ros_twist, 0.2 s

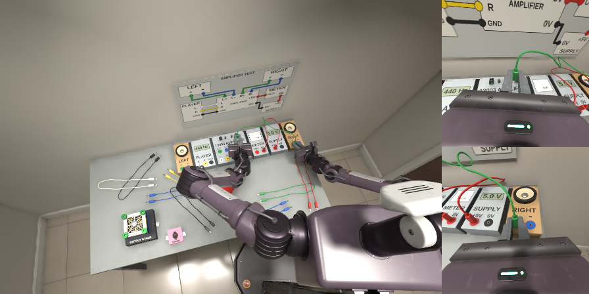R 619 -35 864, 80 35 -49, 40 -92 0, 11. L 597 286 963, 93 9 -35, 10 -99 0, 11. Base. Camera -19 360 2067, 45 1 -89, 2 -100 0

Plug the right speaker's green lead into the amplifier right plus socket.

right_twist: {linear: {x: -0.003, y: 0.000, z: 0.002}, angular: {x: 0.00, y: -0.02, z: 0.00}}
right_gripper: {position: 0.027}
left_twist: {linear: {x: -0.003, y: -0.002, z: 0.001}, angular: {x: 0.00, y: 0.00, z: 0.00}}
left_gripper: {position: 0.000}
cmd_vel: {linear: {x: 0.000, y: 0.000}, angular: {z: 0.00}}
